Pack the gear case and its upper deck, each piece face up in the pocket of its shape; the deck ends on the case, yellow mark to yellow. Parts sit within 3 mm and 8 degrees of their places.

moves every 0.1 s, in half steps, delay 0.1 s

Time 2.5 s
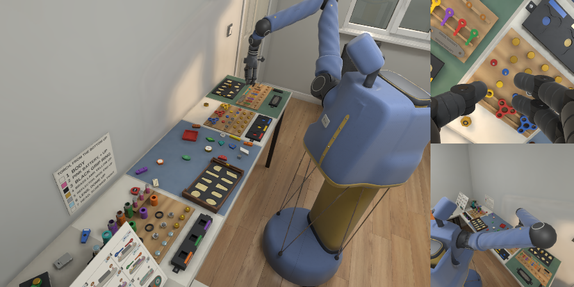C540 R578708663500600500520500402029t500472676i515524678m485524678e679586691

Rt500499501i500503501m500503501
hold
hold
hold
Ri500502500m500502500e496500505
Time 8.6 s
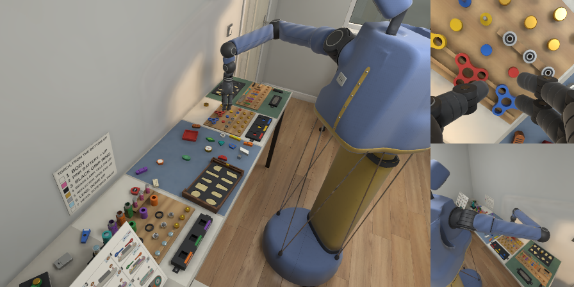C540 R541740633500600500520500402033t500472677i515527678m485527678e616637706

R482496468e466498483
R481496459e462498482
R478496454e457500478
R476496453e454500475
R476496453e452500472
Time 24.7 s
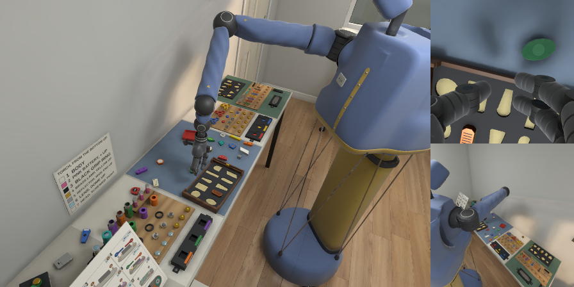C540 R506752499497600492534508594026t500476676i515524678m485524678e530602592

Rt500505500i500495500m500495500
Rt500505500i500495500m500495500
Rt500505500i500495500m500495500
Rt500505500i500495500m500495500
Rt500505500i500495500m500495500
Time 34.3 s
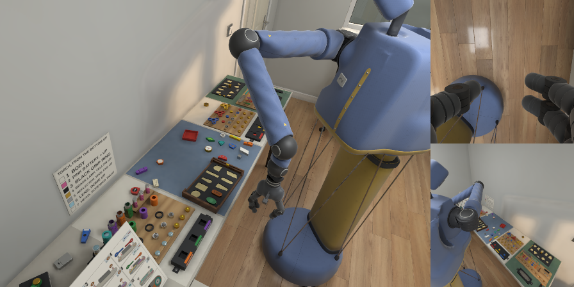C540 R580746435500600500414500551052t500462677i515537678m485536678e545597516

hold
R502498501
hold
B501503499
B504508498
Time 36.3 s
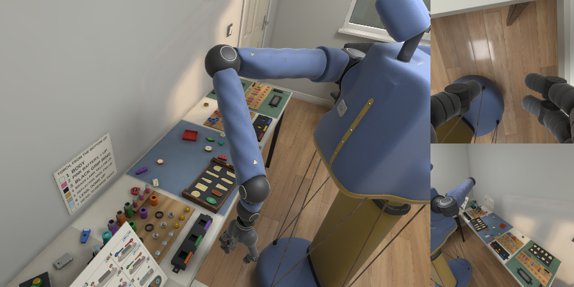C540 R543746380500600500422500562052t500462677i515537678m485536678e519597465

B534566481
B535566481
B535566480
B534565480
B533563481
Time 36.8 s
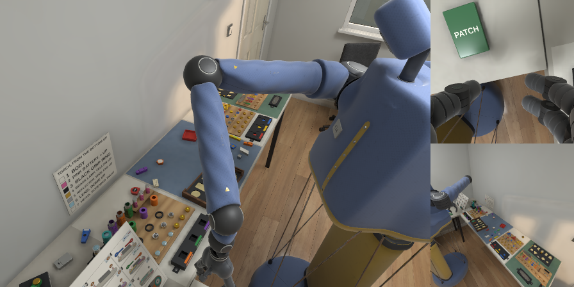C540 R523746356500600500426500567052t500462677i515537678m485536678e507597445

B532561482
B531560483
B530557483
B528554484
B526551485
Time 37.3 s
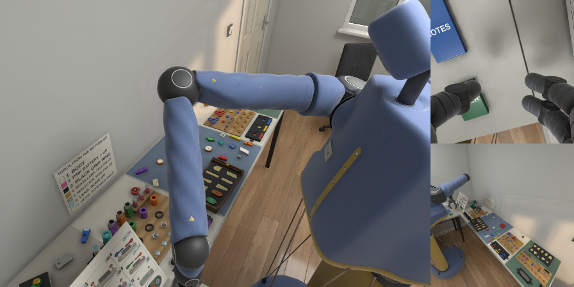C540 R502746333500600500431500572052t500462677i515537678m485536678e491597423

B524547486
B522542488
B520538489
B518533490
B515528492
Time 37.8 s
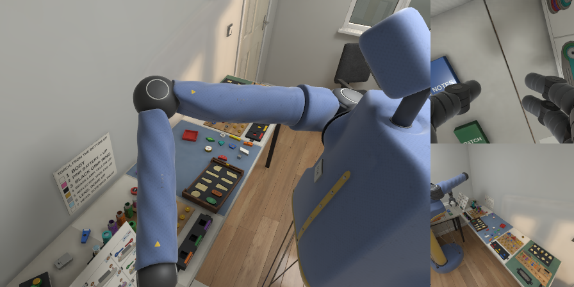C540 R485746317500600500434500575052t500462677i515537678m485536678e478597407

B511523493
B509518495
B506512496
B503506498
hold
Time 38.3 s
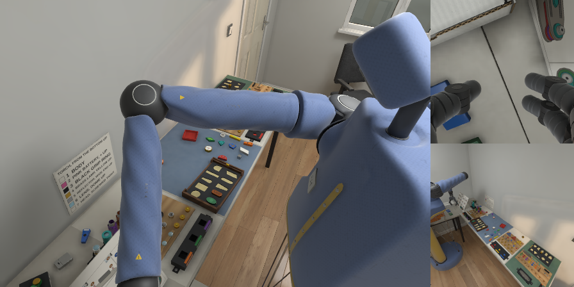C540 R478746311500600500436500577052t500462677i515537678m485536678e472597400

hold
hold
hold
hold
R494480504t500503500i500497500m500497500
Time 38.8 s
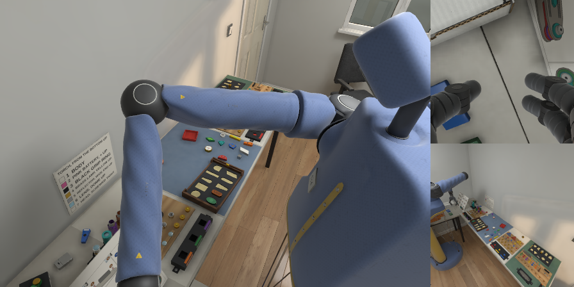C540 R478746311500600500436500577052t500462677i515537678m485536678e472597399

R485458512t500504499
R474432520500504500500t500502500
R465414526500510500500t500503499i500498499m500498499
R460400530500518500500t500500501i500499500m500499500
R457396531500526500500
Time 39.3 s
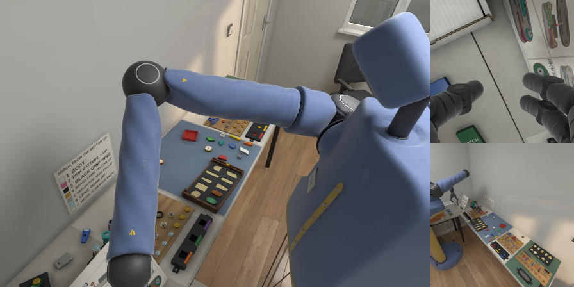C540 R470728317500600499442500581045t500466676i515533678m485533678e473584410

R456396533500532500500t500499500m500501500
R457398531501536498500
R455404531501540498500
R453412532503546499500e514458539
R449430535502554501500e511470540
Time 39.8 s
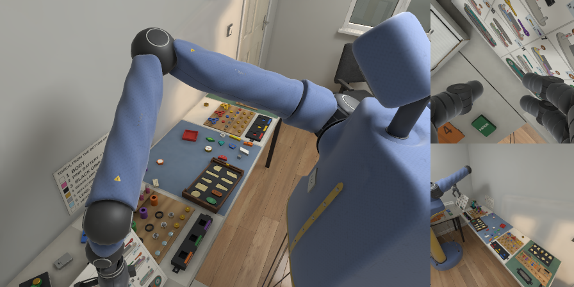C540 R458702327500600499474501596046t500465676i515533678m485534678e477570424

R444446539502562501500e506490538
R441470541500568500500e500510542
R443488541500570500500
R443496541500572500500
R444498539500574500500
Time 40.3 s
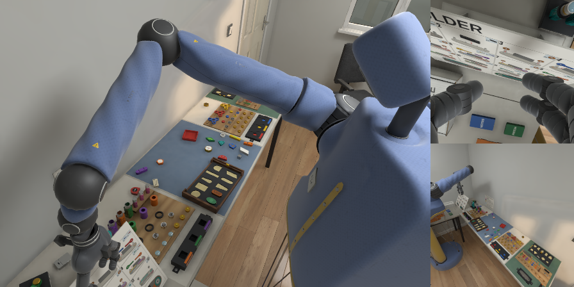C540 R443694337500600499529501596046t500465676i515533678m485534678e478570433

R445498540502574501500e498514518
R446498538502574501500e504492508
R444496537501574503500e502500511
R444502539499574502500e496524518
R445514540500572500500e492536516
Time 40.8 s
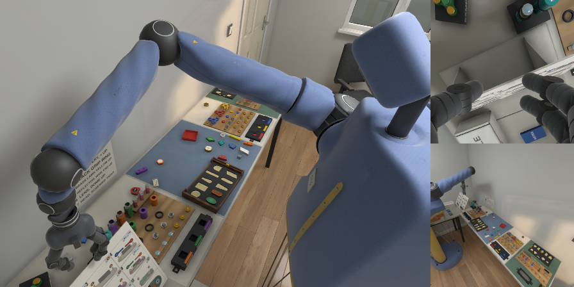C540 R428694349500600500584500554046t500465676i515533678m485534678e478572439

R445526540500570500500e494520500
R447544536502566501500e492528497
R450556533501562503500e487550500
R452570534501558503500e485570505
R451574536499554502500e485576505
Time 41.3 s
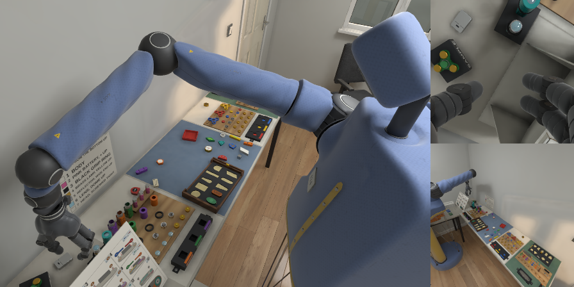C540 R413706359500600500600500494046t500465676i515533678m485534678e476581441

R451580536499552502500e485578499
R451580538501550503500
R451582538501546503500
R449584535499542502500
R447588536499536502500
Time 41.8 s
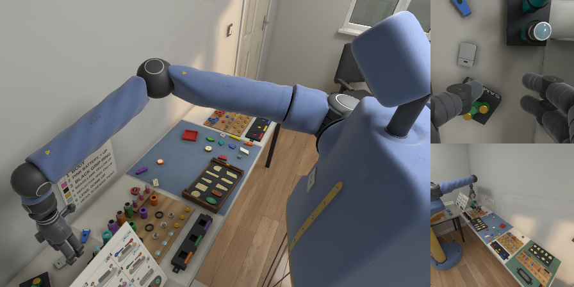C540 R398730371501600500585499447046t500465676i515533678m485534678e472605441

R444588539501528503500
R444586537501514503500
R449578535501504503500
R463558525
R477536517
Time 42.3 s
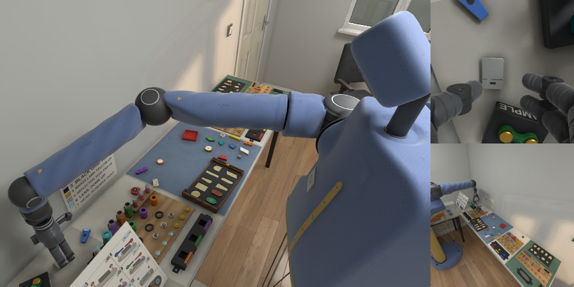C540 R384752382501600500576499435046t500465676i515533678m485534678e471622432

R489516507
R497502501
hold
hold
R504512499
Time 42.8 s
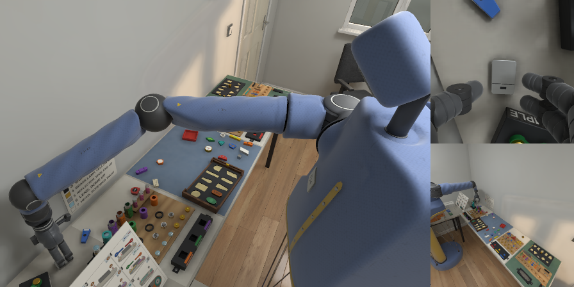C540 R382755383500600500577500436046t500465676i515533678m485534678e471624431

R506528500500498500500
R507532498500496500500
R505526498
R505522498
R504520499t500504500i500496500m500497500
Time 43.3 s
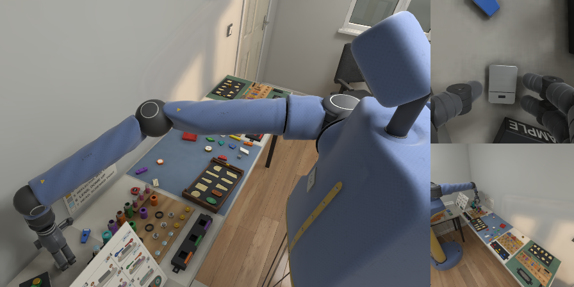C540 R383762383500600500578500437046t500465676i515533678m485534678e471629430

R503514499i500495500m500496500
R503508499500498500500t500504500i500495500
R503502497t500504500i500495500m500496500
R503500497t500504500i500495500m500496500
Rt500504500i500495500m500496500
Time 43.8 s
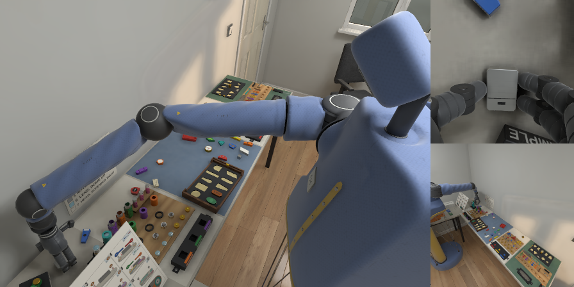C540 R383765383501600500578500438036t500470676i515528678m485529678e471632428

Rt500499500i500500499m500500501
Rt500503499i500498499m500499500
Rt500505498i500496498m500497499
R504494499
R509480505t500505499
R515462516
R533450544500504500500
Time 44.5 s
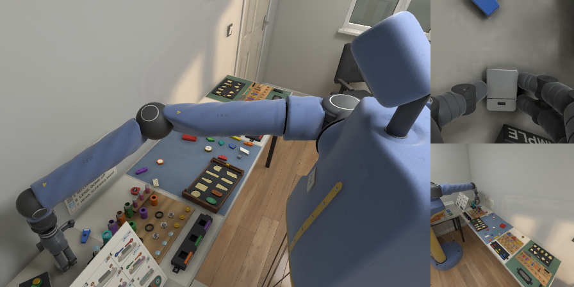C540 R384764383500600500578500438034t500471676i515527678m485528678e471630430

R550442567500508500500
R560436583500512500500
R563434586498518499500
R565434587499524497500
R567436586499528497500
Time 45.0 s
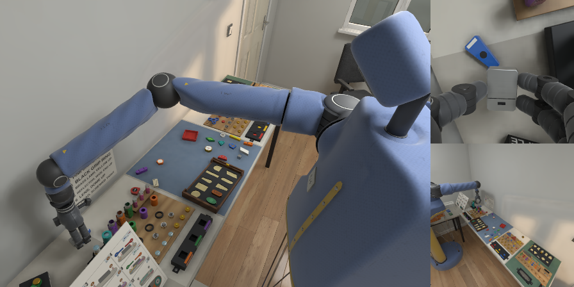C540 R398747403499600500571501429034t500471676i515527678m485528678e479616467

R572452585501532498500e543472605
R575468586501536498500e549482600
R577482587499538497500
R582494586499540496500
R582498585499542497500
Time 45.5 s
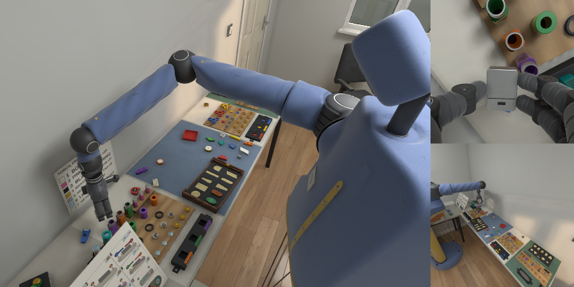C540 R418738426499600500545501411034t500471676i515527678m485528678e495612497

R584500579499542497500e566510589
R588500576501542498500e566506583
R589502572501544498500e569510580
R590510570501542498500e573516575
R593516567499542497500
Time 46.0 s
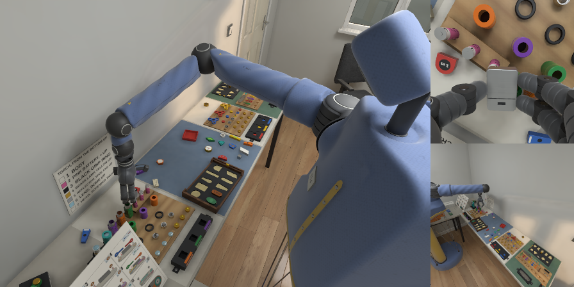C540 R438739446499600500511500401034t500471676i515527678m485528678e511613516

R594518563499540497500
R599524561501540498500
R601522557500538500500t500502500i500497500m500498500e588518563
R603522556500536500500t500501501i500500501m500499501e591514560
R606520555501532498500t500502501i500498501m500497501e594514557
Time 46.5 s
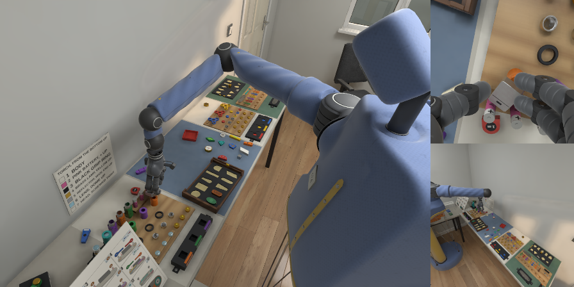C540 R464744463500600500473500404027t500475675i515523677m485526677e534618534

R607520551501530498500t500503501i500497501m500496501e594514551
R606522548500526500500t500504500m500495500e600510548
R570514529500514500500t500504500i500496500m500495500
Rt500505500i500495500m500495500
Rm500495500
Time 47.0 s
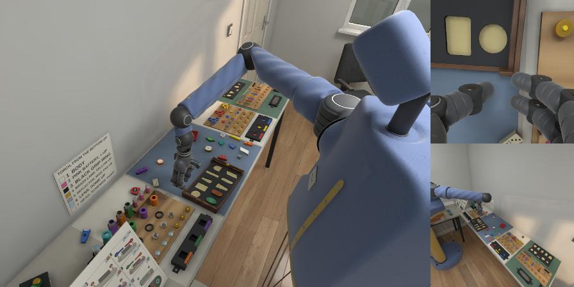C540 R491750476499600500451500413017t500480676i515519678m485520678e557620547

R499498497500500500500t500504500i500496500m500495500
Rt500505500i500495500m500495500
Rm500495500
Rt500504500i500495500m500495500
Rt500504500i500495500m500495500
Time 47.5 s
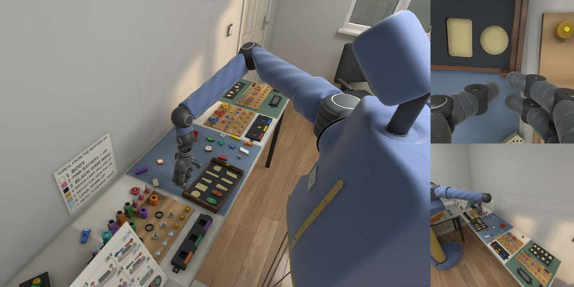C540 R491750476499600500451500413004t500486676i515513678m485513678e558620547

R499492496500498500500t500504500i500495500m500495500
R494480494500494500500t500501500i500499500m500499500
R484476492500482500500t500503499i500498499m500497499
R474482489502456501500t500505498i500496498m500496498
R470490489503432499500t500503499i500498499m500497499
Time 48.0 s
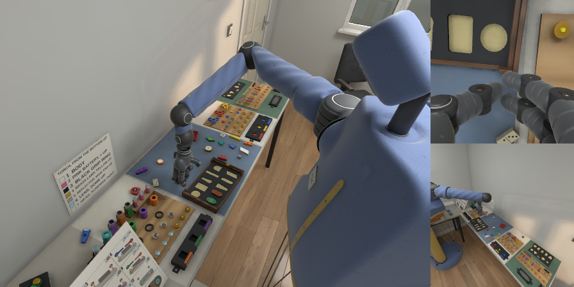C540 R489748475499600500456499410000t500490676i515509678m485509678e557619547

R468496489501418498500t500492501i500508501m500507501e469490487
R470498489500414500500t500479501i500519501m500518501
R474498489502412501500t500475501i500525501m500525501
R474498489502412501500t500481500m500520500e471490485
R472502488500410500500
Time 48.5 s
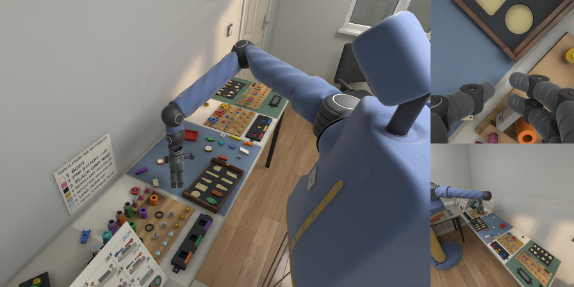C540 R480747473500600500535500407031t500472677i515526678m485525678e547616542

R470504489500414500500
R472506490502420501500m500502500
R470506489502434501500e470496483
R471508487502458501500e470496483
R476506489499480502500
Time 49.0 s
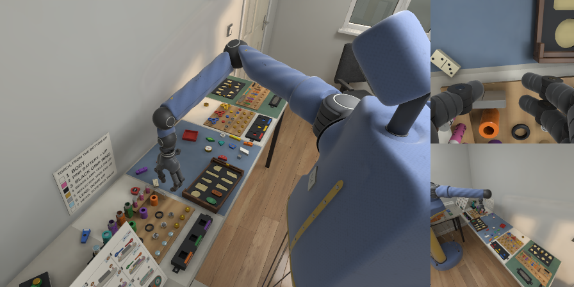C540 R471749470500600500588500452044t500466676i515533678m485533678e538615537

R489502494499492502500
hold
hold
hold
hold
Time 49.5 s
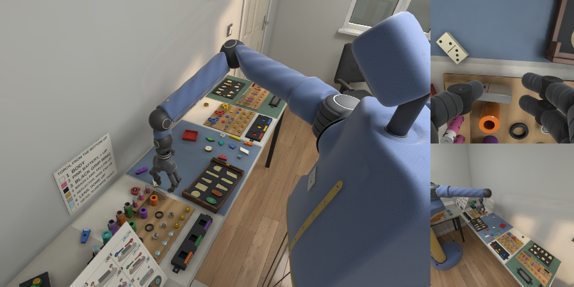C540 R469750469500600500590500457044t500466676i515533678m485533678e538615537

hold
R499496496
hold
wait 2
R501502498490502505500t500493500i500507500m500507500
R500506500477504511500t500490500i500510500m500510500
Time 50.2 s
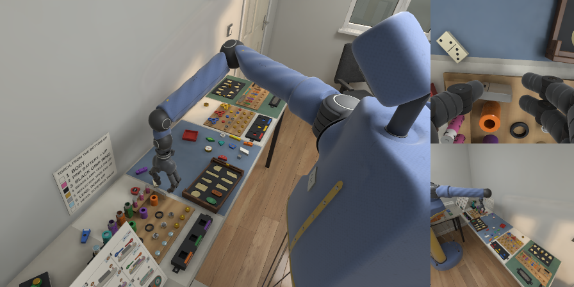C540 R468750469500600500590500457044t500466676i515533678m485533678e537615537

R501506504469504515500
R501504504469502516500
R499506502469502516500
R499508502469504516500
R497506501469504516500m500501500
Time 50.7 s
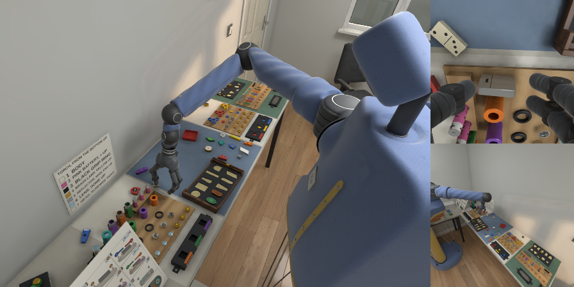C540 R467752469488596476589500455063t500456676i515542678m485542678e556621546

R497506501469504516500e572520524
R499508504469504516500
R501506504471504517500
R501504503
R500498500494502506500
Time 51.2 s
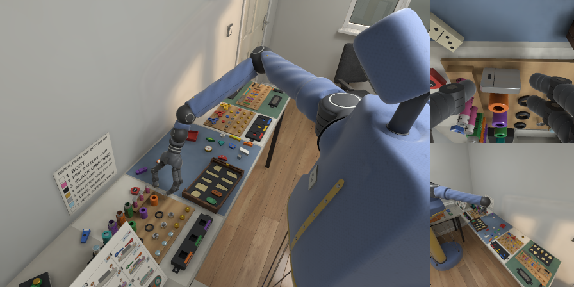C540 R466755469474584453587500451064t500456676i515543678m485543678e573626552

hold
hold
R500504494
R498514489500502500500
R495516485
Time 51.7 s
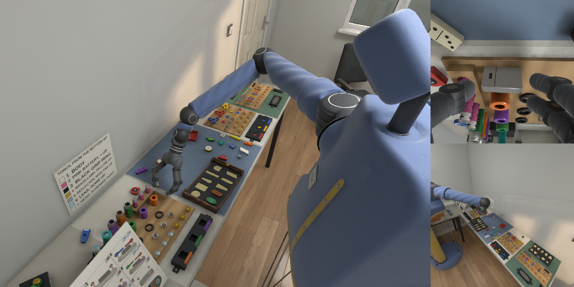C540 R466755469472582451587500451064t500456676i515543678m485543678e575627552

R496514488500502500500
R497512490
R499508491
R498504493
R500502494
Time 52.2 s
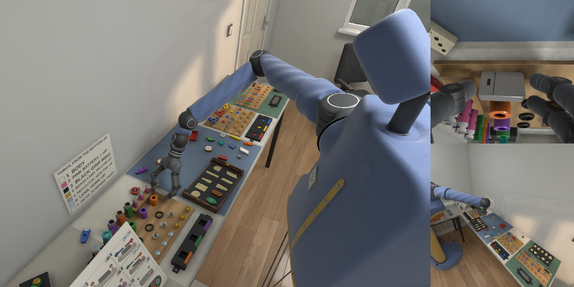C540 R464760467471582451586500449064t500456676i515543678m485543678e572629551

hold
hold
Rt500499501
Rt500505501i500495500m500495500
Rt500505500
Rt500505500i500495500m500495500
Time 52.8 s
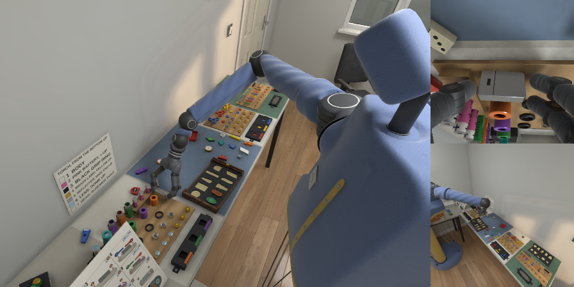C540 R464760466470582451586501449061t500457677i515541678m485541678e572630551

Rt500506500i500495500m500495500
Ri500495500m500495500
Rt500505500i500495500m500495500
Rt500501500i500499500m500495500
R503502497t500504499i500498499m500498499
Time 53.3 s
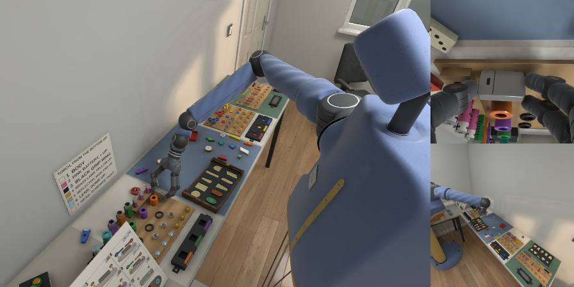C540 R464760466470582451586501449053t500460677i515535678m485535678e572630551

Rt500507499i500496499m500497499
Rm500498499
R505498498
R507494498e496492501
R508488503m500497499
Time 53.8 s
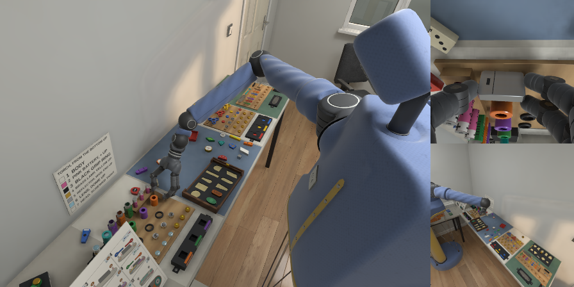C540 R464760466470582451586501449051t500461677i515535678m485534678e572630551

R507480509
R511476517
R517476525
R515482522
R509490510
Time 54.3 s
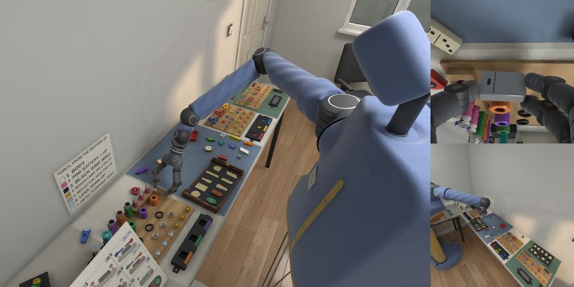C540 R466756470471582451586500449051t500461677i515536678m485534678e576626552

hold
hold
R503496503508500494500
R507496511519500490500
R509496516529500485500
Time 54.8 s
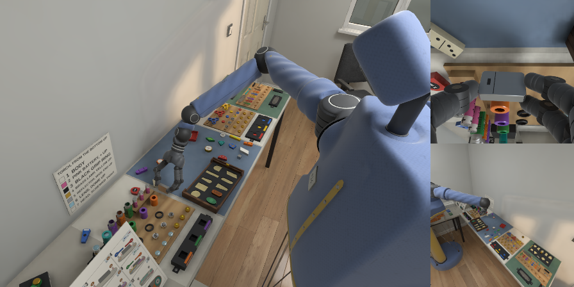C540 R468755473473585454586500449051t500461677i515536678m485534678e575625552

R510498519535500480500
R512498521540500476500
R513500524543500475500e402476465
R512500526545500474500
R511500527548500473500
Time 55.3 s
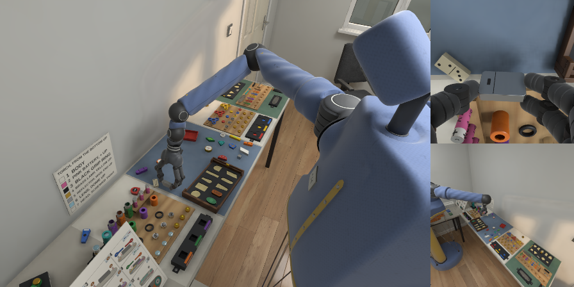C540 R471756479488597480586500449051t500461677i515536678m485534678e561621548

R512504526548500473500
R512506526547500474500
R513506524545500476500
R512506521540500476500e385488419
R509508516535500480500e394480417
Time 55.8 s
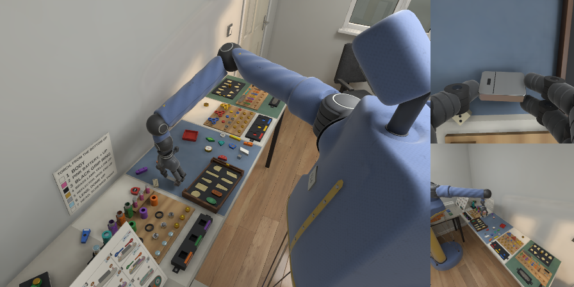C540 R475758488511597520586500449051t500461677i515536678m485534678e532618533

R506506513528500487500e417492430
R504510506515500493500
R506516502506500496500
R502510501
R501508498t500504499m500498500
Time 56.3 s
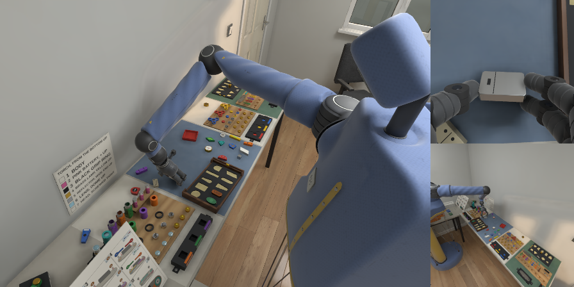C540 R476762492522590537586500449051t500462677i515536678m485534678e515617520

Rt500501500i500499500m500499500
R501498496t500499500i500501500m500501500
Rt500498500i500502500m500502500
Rt500497500i500504500m500504500
Rt500496500i500505500m500505500
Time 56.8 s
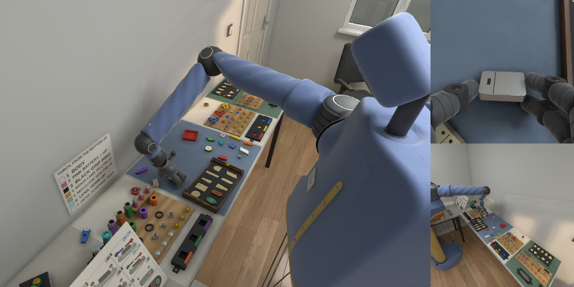C540 R476763492522590537586500449054t500460677i515537678m485536678e515618520

Rt500495500i500506500m500507500
hold
hold
Rm500502500
hold
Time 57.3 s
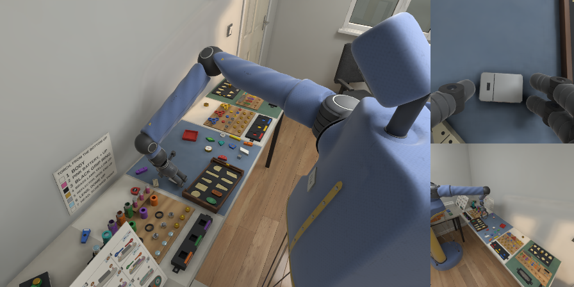C540 R476763492522590537586500449066t500455677i515543678m485543678e515618520

hold
R501478498t500505500i500495500m500495501
R503462499499494502500e501466504
R504462499492472504500t500505500i500495500m500495500e522458521
R506476500485448505500t500506500i500495500m500494500e553466547
R508488503479434505500t500506500i500495500
